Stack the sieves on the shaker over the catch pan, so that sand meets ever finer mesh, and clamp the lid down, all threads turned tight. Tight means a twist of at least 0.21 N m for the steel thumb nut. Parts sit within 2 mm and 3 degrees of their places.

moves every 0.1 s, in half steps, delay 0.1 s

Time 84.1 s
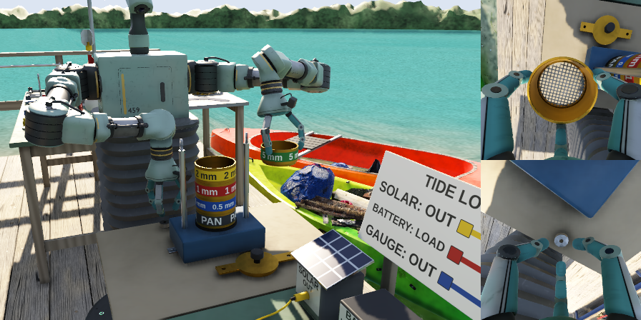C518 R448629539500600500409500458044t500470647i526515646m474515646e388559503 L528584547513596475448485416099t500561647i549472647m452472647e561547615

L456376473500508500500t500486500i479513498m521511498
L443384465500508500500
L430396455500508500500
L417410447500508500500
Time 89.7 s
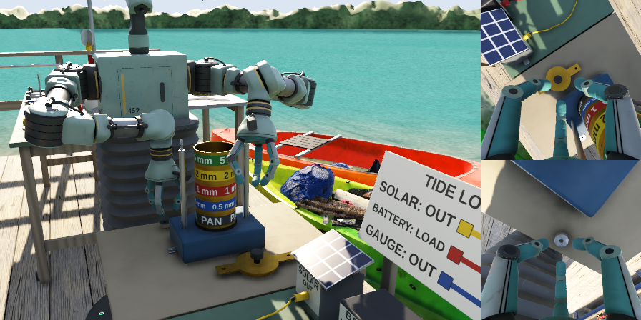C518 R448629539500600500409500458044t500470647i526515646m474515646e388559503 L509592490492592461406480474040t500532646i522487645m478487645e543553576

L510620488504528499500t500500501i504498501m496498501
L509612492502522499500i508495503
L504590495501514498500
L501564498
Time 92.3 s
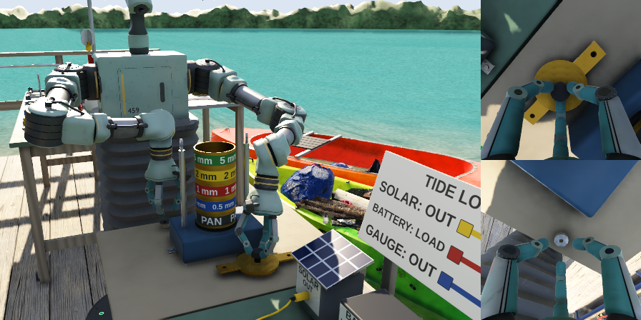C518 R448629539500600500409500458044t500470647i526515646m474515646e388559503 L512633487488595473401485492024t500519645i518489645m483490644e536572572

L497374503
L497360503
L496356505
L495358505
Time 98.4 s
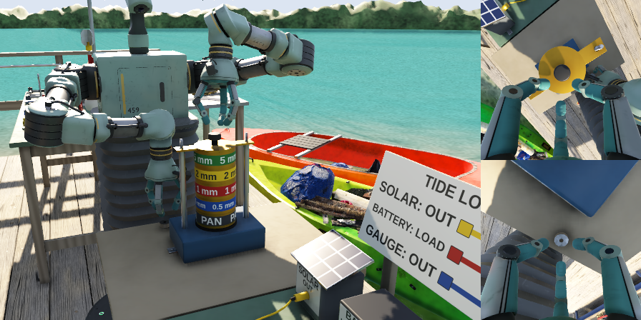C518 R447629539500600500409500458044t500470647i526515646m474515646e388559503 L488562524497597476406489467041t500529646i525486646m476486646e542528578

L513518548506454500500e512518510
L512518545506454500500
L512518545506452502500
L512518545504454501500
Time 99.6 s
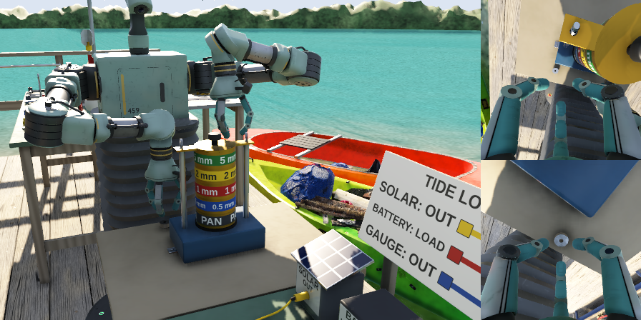C518 R447629539500600500409500458044t500470647i526515646m474515646e388559503 L495575545510599489464493407044t500530647i526485646m474485647e548537584

L503540518503454503500
L502544513503454503500
L501546511503454503500e507534504
L500548508503454505500e503536503
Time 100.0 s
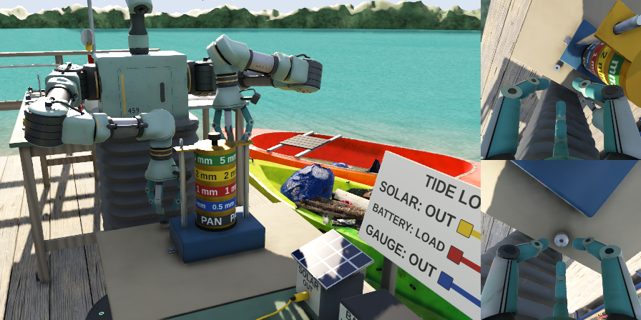C518 R448629539500600500409500458044t500470647i526515646m474515646e388559503 L497583548510599494492494401044t500530647i526485646m474485647e549542585

L500548508501454504500e507538506
L500548506501454504500
L500550506501452504500
L500550506501454504500e504540509
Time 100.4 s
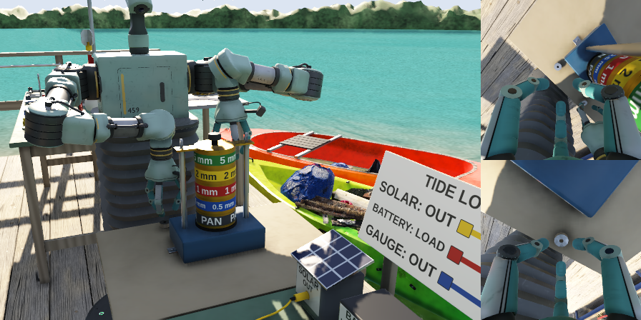C518 R447629539500600500409500458044t500470647i526515646m474515646e388559503 L497592549509600498520496402044t500530647i526485646m474485647e550549586

L500550506501454504500e505538512
L500548506501454504500
L500550508499454504500
L500548508499454504500
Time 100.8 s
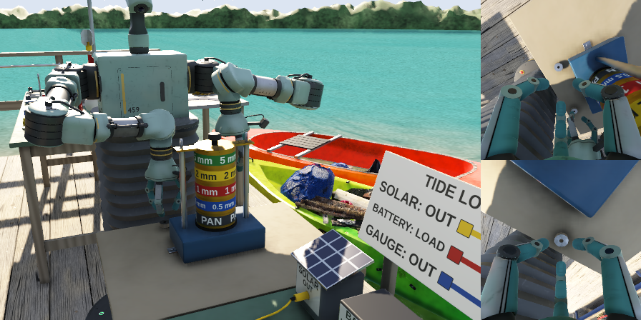C518 R448629539500600500409500458044t500470647i526515646m474515646e388559503 L497601550506600500547497412044t500530647i526485646m474485647e551556587

L500550508498454506500
L500550506498454506500
L500550506498454506500
L500550506497454503500e500540521
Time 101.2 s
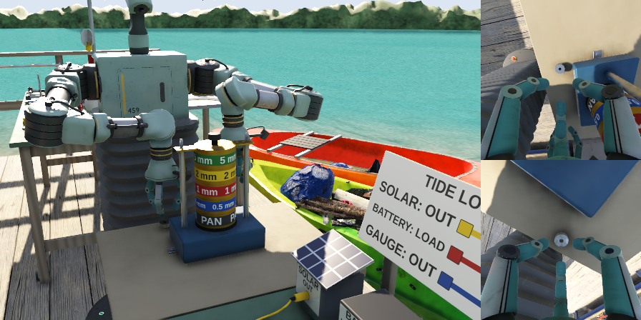C518 R448629539500600500409500458044t500470647i526515646m474515646e388559503 L498610551503600501570499428044t500530647i526485646m474485647e551566591

L500558506497456503500e501542525
L500566506497460503500
L498566506499472502500
L499558504499484502500
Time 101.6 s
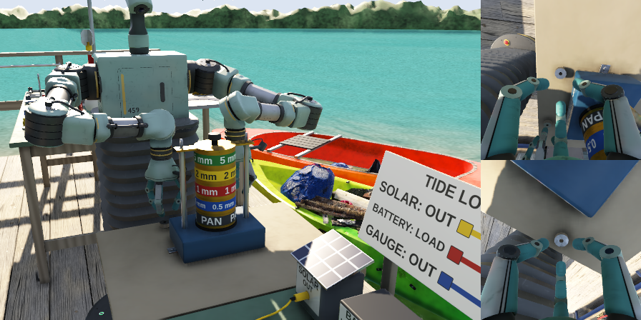C518 R448629539500600500409500458044t500470647i526515646m474515646e388559503 L498621552500600500586500450044t500530647i526485646m474485647e551574595

L497536503
L498516501
hold
hold
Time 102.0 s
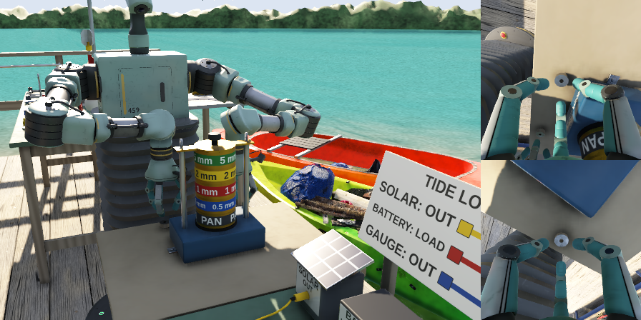C518 R448629539500600500409500458044t500470647i526515646m474515646e388559503 L498629553499600500590501456044t500530647i526485646m474485647e551579598

hold
R498512499 L498512501
R498528499 L496528499499498498500
R496544499 L496542499
R496548501t500504500i497498500m503498500 L496546499t500495500i497502501m504502500
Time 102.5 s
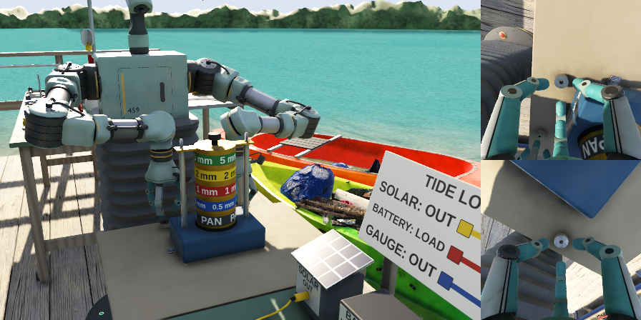C518 R448631539500600500409500458044t500470647i526515646m474515646e388561503 L498631552500600500590500456044t500530647i526485646m474485647e550580598

R496542501t500512500i490494500m510494500 L498542499t500487500i490506501m511506500
R498532501t500512500m510494500 L498532501i490506500
R498518501t500504498i495497498m505497498 L498516501t500495498i493504497m507504497e498504499
Rt500514493i482490490m518489490 L498506501t500487493i483510490m517510490
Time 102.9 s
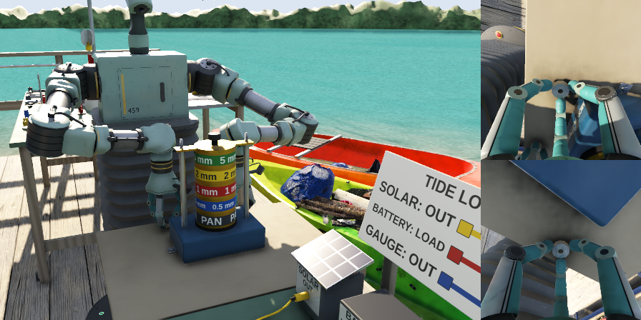C518 R447639539500600500409500457027t500479647i519511647m481511647e388566504 L498639552500600500590500457026t500520647i519489647m482489647e549585600

Rt500522488i473485482m528484481 Lt500480489i475514484m525514483
Rt500529483i465481473m535480472 Lt500477488i472516481m529516481
Rt500530481i464480470m538479468 Lt500473483i466519474m534519474
Ri464480470m538478468
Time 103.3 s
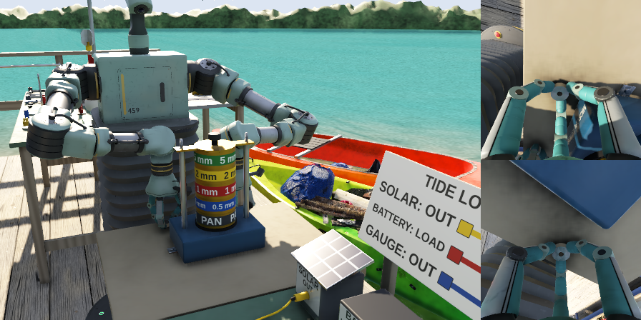C518 R447640539500600500409500457021t500482645i516509645m483510645e388567504 L498640552500600500590500457022t500518645i518490646m483491645e549584600

Ri464481471 Lt500474484m533517475
Li466521473
Li467523473m535514475
R498494501 L498492501
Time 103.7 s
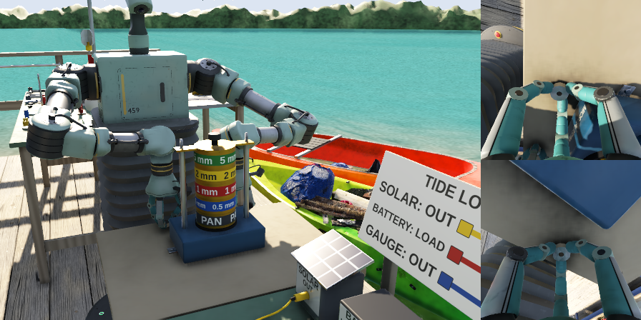C518 R447640539500600500409500458021t500483645i516508645m483510645e388567504 L498640552500600500590500457021t500517645i517488645m483494645e549584600

R498472501 L498470501500498500500
R500444500500496500500 L498440499500496500500
R501410498500488500500t500528482i464483472m537477469 L499404498500486500500
R501386496500478500500e502422492 L500380494500478500500
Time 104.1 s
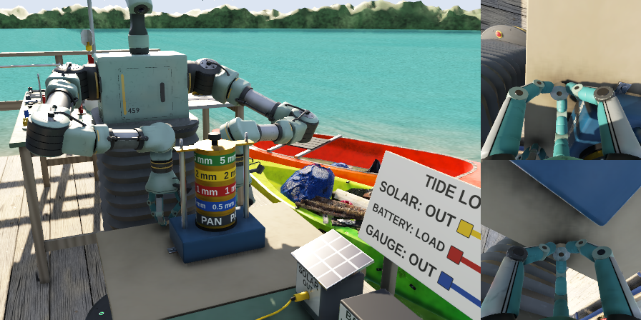C518 R447636539500600500410500457021t500483645i516508645m483510645e388564504 L498636552500600500591500458021t500517645i517489646m484493645e550582599

R504372493500468500500 L500368492500466500500m535513475
R505370489500462500500 L501364490500460500500
R505372489500456500500 L499364489500454500500e502414463
R505372489500456500500 L501364488502454501500e503400468
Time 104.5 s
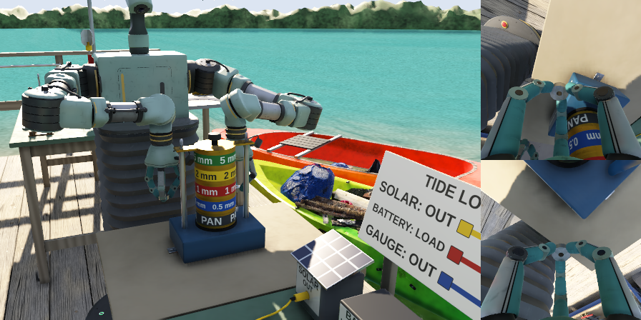C518 R448616537500600500418500443021t500483645i515509645m482510646e388549503 L499615551500600499597500474021t500517645i518489646m484492645e551571594

R505374489500454500500 L501364488502452501500e498392470
R506374485500456500500 L502366484500454500500
R509378482500454500500e491438510 L502372480500454500500i467523473m535513475e491402479
R512386480500456500500e494420521 L503380476500454500500e487408480
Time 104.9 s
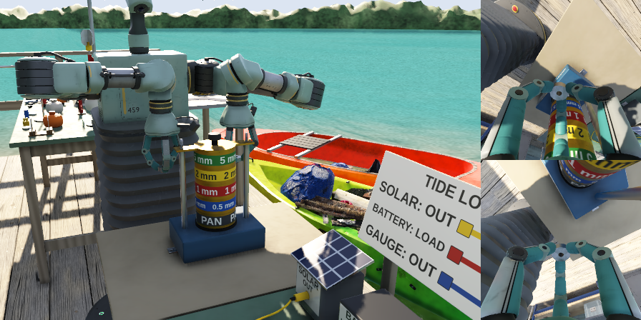C518 R450594535500600500437500422021t500483645i515509644m482510646e387530504 L499591548500600500600500503021t500517645i518489646m484492645e552553589

R515394475502454501500m538479468e497420524 L507388469500452500500e480412482
R518398468500454500500e500414529 L509394461500452500500i464521472m532514476e480412484
R522408460500454500500 L512406451500454500500t500476486i462518472m529516478e476420483
R525416455500454500500 L513420441500454500500i460516472m526517480e471426479
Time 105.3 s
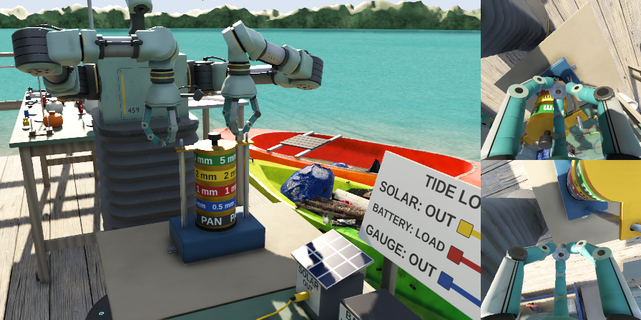C518 R453575530500600500460500408021t500483645i515509645m482510646e386517508 L501571543500600500595500531021t500516644i523494647m490488644e549537586

R532428445500456500500 L516438428500454500500i460515472m524518480e466436474
R537440436500456500500 L519458418501456498500
R542458427500456500500 L515488432499468498500t501477487i460515473m525517481
R545474423498458499500 L511512453498480499500
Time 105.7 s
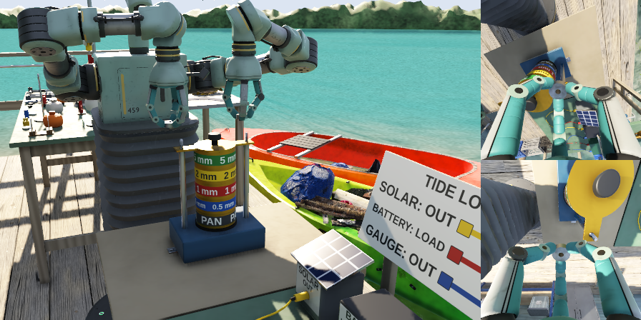C518 R458562521500600501486501401021t500483645i515509645m482510646e389508513 L504559531500600501583500556021t500516644i523492647m489489644e544525582

R536498440498468499500m539478467 L504522478
R524516461498480499500 L502518492t501478487i462516473
R509524484498490499500 L498508501t501479488
R499518496 L495504503t501479488i463516474m527515480
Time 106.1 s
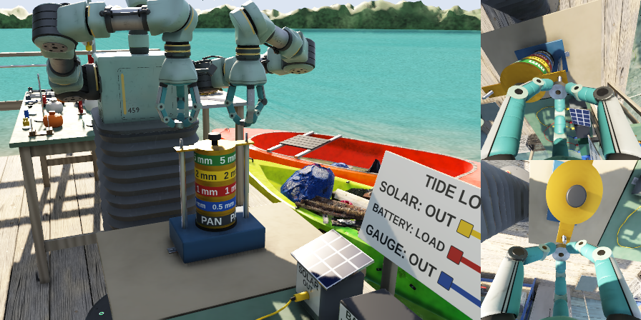C518 R466560509499600501507501400021t500483645i515509645m482510646e395507515 L506562524500600501577500563021t500516644i521490647m487490645e542526579

R496510501 Lt501479488i464517474
R496506501 Lt501480489i464518473
L498498501t501480489i464519472
Lt501479488i463520471m529514479
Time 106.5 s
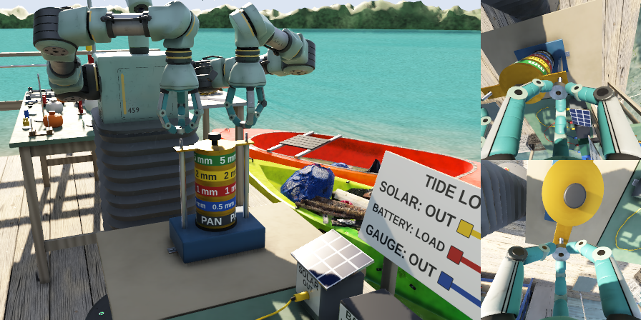C518 R466563509500600500509500400021t500483645i515509645m482510646e396508514 L505563524500600500577500563021t500516644i519489646m485491645e542527579

Lt501479488m530513479
Lt501478488
Lt501478488i465520473m531513478
Lt501479488i466520473
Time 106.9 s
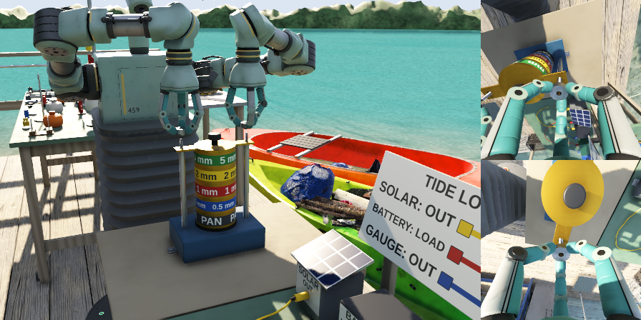C518 R466563509500600500509500400021t500483645i515509645m482510646e396508514 L506563524500600500577500563021t500516645i518488646m484492645e543527579

Rt499528483i465483473m539479467 Lt501479488i466520474m531512479
Lt501479488
R496496501 Lt501479488
Lt501479488i466520474m531511479
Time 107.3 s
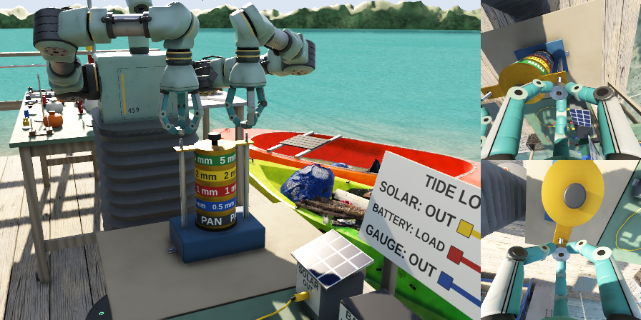C518 R466563509500600500509500400021t500483645i515509645m482510646e396508514 L506563524500600500577500563021t500516645i518488646m484492645e543527579

Rt499527484m538478468 Lt501479488
Lt501479488i467520474
R497498503t499526484i465483474 Lt501480488
Lt501480488
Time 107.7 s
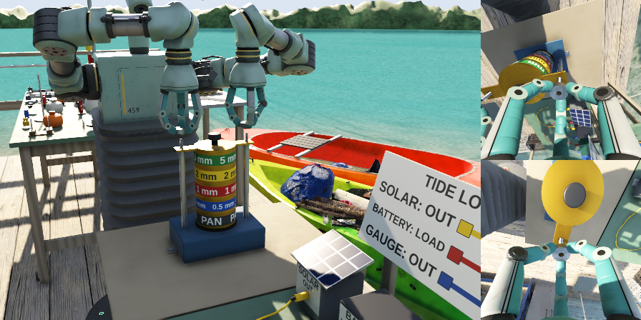C518 R466563508500600500508500400021t500483645i515509645m482510646e396508514 L506563524500600500577500563021t500516645i518489646m485491645e543527579

R497500503t499526484i466484475m537479469 L498500501t501479488i466519474
R497504503 L498504501t501479488
R497508503501500498500t499525485 L499508502t501479488
R497510503 L499510502t501479488
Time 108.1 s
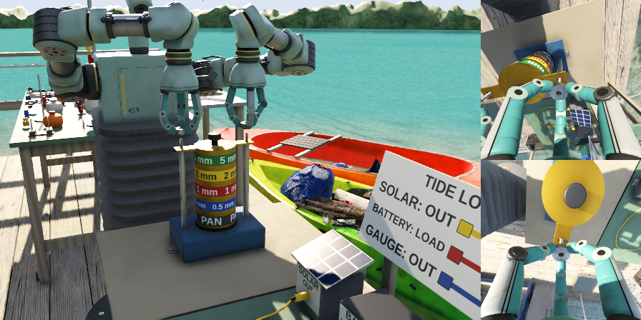C518 R466563509500600500509500400021t500483645i515510645m482510646e396509514 L506564524500600500577500563021t500516645i519489646m485491645e543528579

R497510503 L498510501t501479488
R498510501 L498510501t501480488
R498512501 L498510501t501480489i466520474
R498512501 L497510503t501480489
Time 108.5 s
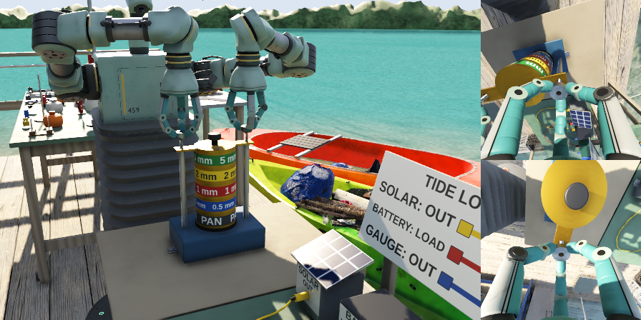C518 R466566509500600500509500400021t500483645i515509645m482510646e395510513 L506566524500600500577500563021t500516645i518489646m485491645e543529579

R497512503 L497510503t502480488m531511479
R497510503 L498510501t502480489
R497510503 L498510501t502480489
R497510503 L498510501t502480489
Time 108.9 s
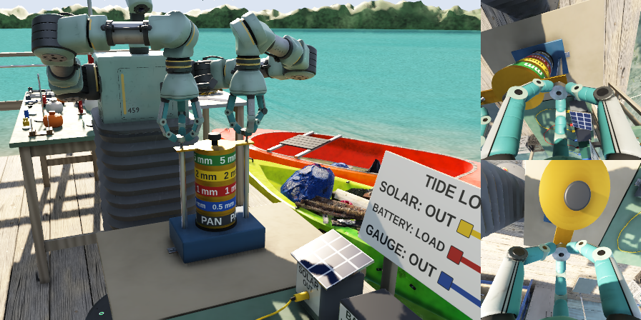C518 R466568509500600500508500400021t500483645i515510645m482510646e395512512 L506568524500600500577500563021t500516645i519489646m485491645e544531579

R497510503 L497510503t502480489m530511480
R497510503 L497510503t502480489
R497508503t499525485i467484476m537480469 L497506503t502480489
Rt499525486 L498502501t502480489
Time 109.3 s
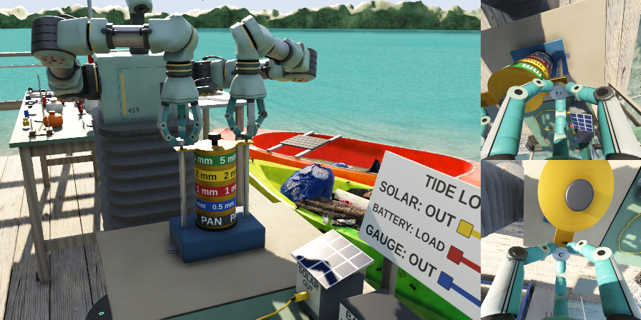C518 R466570509500600500509500400021t500483645i515510645m482510646e395513512 L506571524500600500577500563021t500516645i519489646m485491645e544533579

R497500503t499525485 Lt502480489
Rt499524485 Lt502480489i466519474
Rt499524486 Lt502480489
Rt499524486 Lt502481489
R497500503502512501500t499522487i469485478m535480472 L498500501501512498500t502482491i468518477m527509483
R497500503502534501500t499521489i470486480m534481474 L498500501501534498500t502484492i469517478m526508484
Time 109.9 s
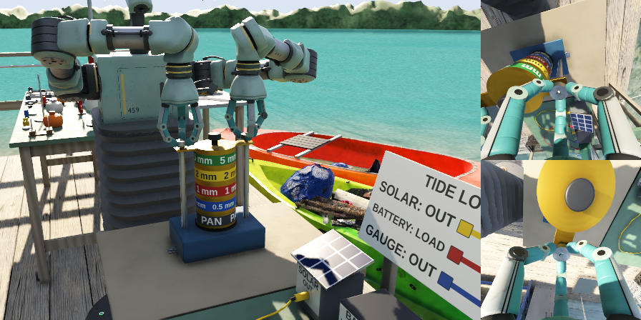C518 R466571509500600500508500400021t500483645i516510645m483511645e395513511 L506571524500600500577500563021t500517645i519489646m485491645e544533579

R497500503500566500500t499520489i471487481m533482475 L497500503501566498500t502485492i470517479m525507485
R497500503500598500500t499519490i472488482m532482476 L497500503500598500500t502485493i471516480m524506486
R497500503500620500500t499518490i472488483m531482477 L497500503500620500500t502486493i471516481m524506487
R497500503500630500500t499518491m530482478e502524492 L497500503500630500500t502486493i472516481m524506487
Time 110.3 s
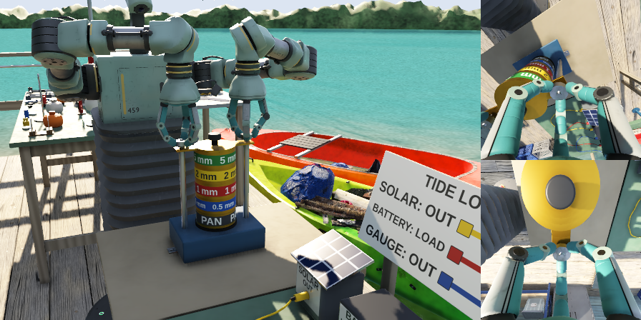C518 R466571509500600500476500403021t500483645i516509645m483511645e395514511 L506571524500600500594500535021t500517645i518489646m485491645e544531580

R495500503500634500500t499518491i472489483 L497500503501634498500t502486493
R495500503500636500500t499518491i472490483 L496500505501636498500t502487493
R495500505500636500500t499518491i472490484m529482479 L496500505500636500500t502487493
R495500505500636500500t499517491i472491484m528482479 L496500505500636500500t502486494m525505487
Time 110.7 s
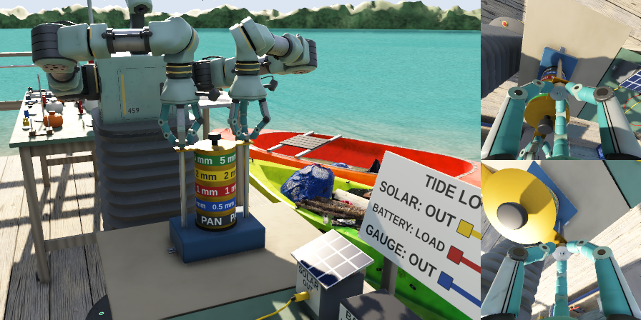C518 R466571508500600500414500449021t500482645i517509645m484511645e395516510 L505571524500600500591500458022t500517645i518488645m484491646e544526581

R495500505500636500500t499517491i473492485m528483480 L498500506500636500500t502486493i472518480
R495502505502636501500 L498500506501636498500t502485493m526505486
R496500505502636501500t499517491m527483480 L500500506501636498500t502486492i473517481
R496500505502636501500t499518491m529483479e507530491 L501500504501636498500t502486493i474517482m525505487
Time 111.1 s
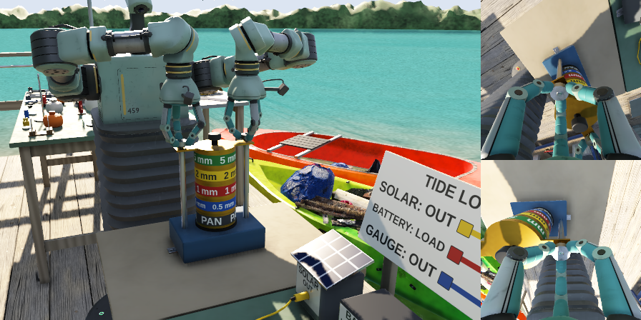C518 R466571508500600499404500527022t500482646i517509645m484510645e395519509 L505571524500600500532500405022t500517645i517489645m484491646e543522582

R496500505500636500500t499518491m529483479 L501500504500636500500t502486493m525504487
R498502506500636500500t499518491 L501500504500636500500t502485493i470518479m525505487
R498502506500636500500t499518491m528484480 L503500503500636500500t502485492i471518479m526505486e496494499
R498502506502636501500t499518491 L503500503500634500500t502485492i472517480
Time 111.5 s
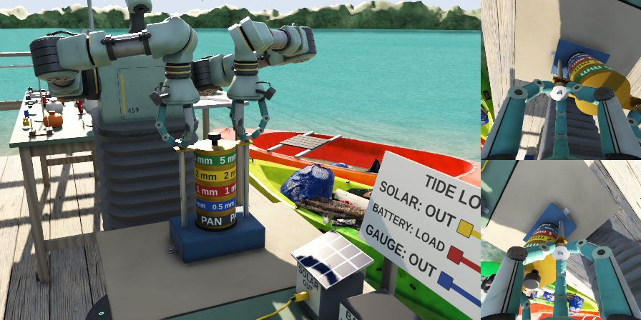C518 R465571508500600499453501588022t500481646i517509645m483510645e396523508 L505571524499600500453500412022t500518645i518489645m484491645e543519583

R498500506502636501500t499518491 L502500501500634500500t502485492i473517481
R498500506502636501500t499518490 L502500501500636500500t502485492i472517480
R499502504502636501500t499518490 L502500501498636499500t502484492i471518479
R499500504500636500500t499519490e512536495 L502500501498636499500t502484492i470518478m527505485
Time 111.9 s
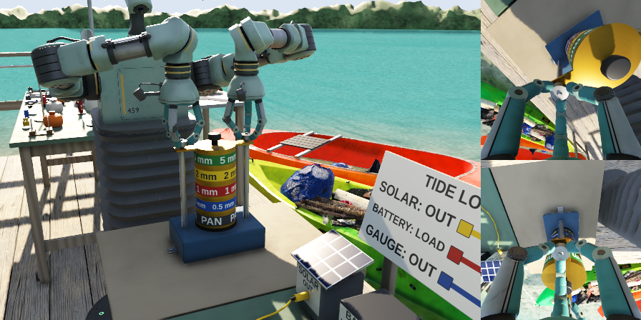C518 R465571508500600500532500595022t500481646i516509645m483509645e397527507 L505571524499600501404499473022t500518645i518490645m484491645e542517584

R499500504500636500500 L501500498498636499500t502483491
R499500504500636500500t499520490i472491484m530483478 L501500498501636498500t502483492i471517480
R499502502502624501500t499510496i485495493m517490491 L499500498501624498500t501491496i484509492m513504494
R499502502502602501500t500499500i500499500m501500500 L499500498498602499500t500501500i500501500m501500500
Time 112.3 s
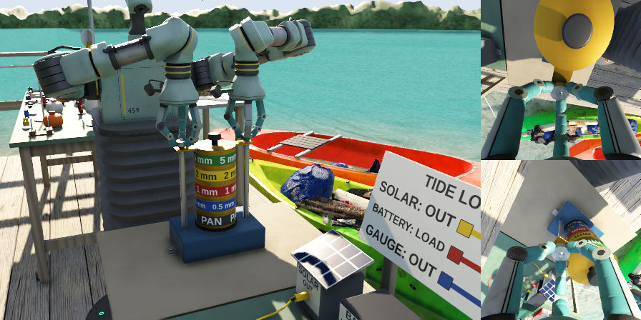C518 R465571508500600500591500541022t500482645i516509645m483509645e398532507 L505571525499600501414499552021t500518645i518490645m484491645e541514585

R498500501500558500500t500498500i501501500m499501500 L497500497500558500500t500501500i501500500m499499500
R498502501500504500500t500498500i502502500m498501500 L498500499500504500500t500502500i503499500m499497500
R498500501500448500500t500497500i502503500m497501500 L496500499500448500500t500503500i503499500m498497500
R496498501500404500500t500495500i505504500m496502500 L496498499498404499500t500506500i505497500m496496500
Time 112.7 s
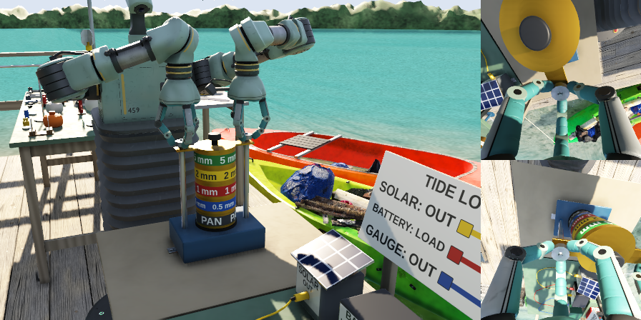C518 R466571508499600500600501501027t500479646i518509646m480511646e399534506 L505571524500600501442499582026t500520646i519489646m481491646e541513585

R496496501500378500500t500494500 L496498501500380500500t500506500i503498500m495496500
R497496503501368498500i504502501m497502501 L497496503500368500500i502499501m496497501
R497496503501364498500t500498501 L497496503500364500500
R498496501500364500500i501501501 L497496503500362500500
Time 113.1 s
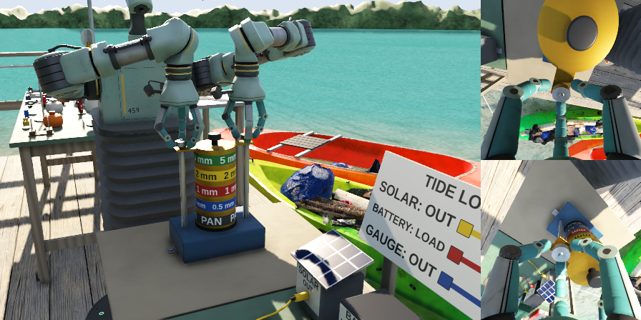C518 R465571508499600500579500562037t500473646i523513646m477513646e398530507 L505572524500600501405499531038t500527646i523487646m477487646e541515584

R498496501500364500500i501501500 L498498501500362500500i501500500
R498496501500364500500 L498498501500364500500t500500501
R498496501500364500500 L498496501500364500500
R496498501500364500500 L498496501498364499500
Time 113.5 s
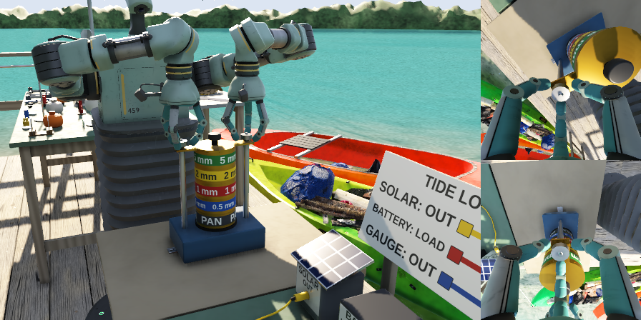C518 R466571508499600500508500600039t500472647i524514646m476514647e396524508 L505571524499600500413500450039t500528646i524487646m476486647e542517584

R496498501500364500500e499486504 L497496503500362500500e503524490
R495498503501362498500 L497498503500362500500
R498496501501362498500 L498498501500362500500
R498496501500364500500 L498498501500364500500
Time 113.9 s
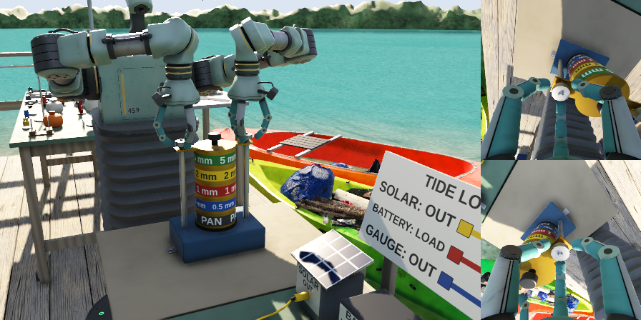C518 R465571508500600500432500573040t500472647i524514646m476514647e396521509 L505571524499600500478500402039t500528647i524486646m476486647e543521583

R498496501500364500500 L496496501500364500500
R497498503500364500500 L495496503500364500500
R497498503500362500500 L498496501500362500500
R498498501501362498500 L498498501500364500500
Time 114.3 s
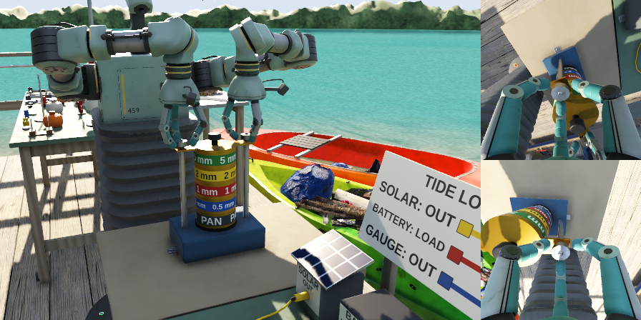C518 R465571508500600500400500500040t500472647i524514646m476514647e395517510 L505571524500600500557500418039t500528647i524486646m476486647e544524582

R498496501501376498500t500506500i493496500m505498500 L496498501500376500500t500494500i493504500m504503500
R496496501500398500500i491495500e502500501 L496498501500398500500i491505500
R496498501500430500500t500506500i496498500m505497500 L496496501500430500500t500494500i496502500m505503500
R498498501500462500500t500505500m505497500 L497496503500462500500t500495500i496502500m505502500
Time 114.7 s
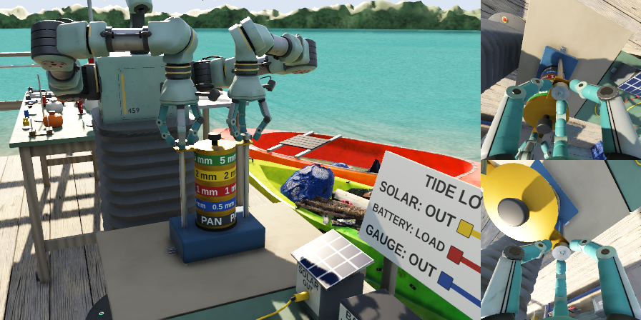C518 R466571508500600500428500431031t500477647i520512647m479512647e395515511 L505571524500600500598500479031t500523647i520489647m478488647e544527581

Rt500504499i494496498m505497498 Lt500499500i499500500m505502500
Rt500511495i486491493m512493493 Lt500492496i489506495m509505496
Rt500512494i484490492m515491492 Lt500487494i482510491m514508492
Rt500512494i484491492m515491492 Lt500486493i482510490m515509491
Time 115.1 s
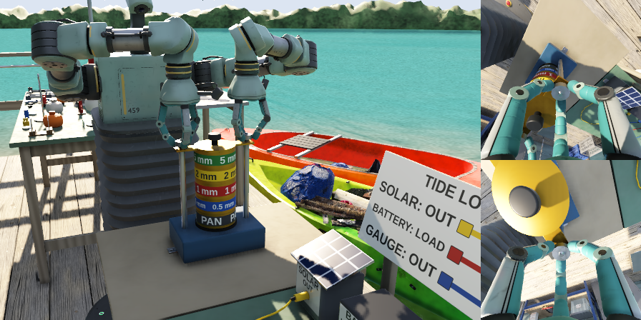C518 R466571508500600500440500420024t500480647i517510646m483510646e395515511 L505571524500600499600500496025t500521647i518490647m483490647e544528581

R495496503t500513493i483490490m517491490 Lt500488494i483509491m514507492
Ri483491491m516491491 Li484509492m513507493
Rt500513494
Rt500515493i480489489m519489489 L495494503i483509491m514507493
Rt500518491i477487486m522487486
Rt500520489i474486483m525486483 Lt500487494i483510490m515507492
